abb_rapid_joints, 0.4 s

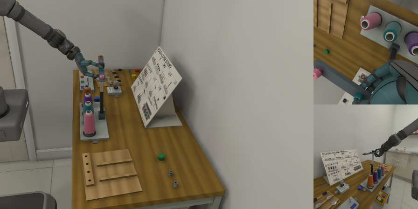R joints -89 4 -60 128 -74 38 -70, 489 69 277, 92 -38 0, 0 0 -100, 17, tips 12 25 104, 16 55 105, 3 56 105. Torso joints 527. Base. Camera 414 -1036 780, 25 82 -51, 97 -24 10
MoveAbsJ [-89.3,3.9,-60.1,128.4,-74.4,37.9,-69.6], vmax, fine, tool0;
g_MoveTo 17.1;
Set_thumb [12.4,25.5,104.3];
Set_index [16.5,54.8,105.3];
Set_middle [2.9,55.6,105.1];
Set_torso [527.2];
Set_base [0.0,0.0,0.0];

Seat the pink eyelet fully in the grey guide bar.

MoveAbsJ [-89.5,3.4,-60.0,128.7,-74.8,38.4,-69.3], vmax, fine, tool0;
g_MoveTo 27.0;
Set_thumb [12.5,18.8,104.3];
Set_index [16.6,59.1,105.3];
Set_middle [2.9,58.6,105.1];
Set_base [-0.1,0.2,0.0];
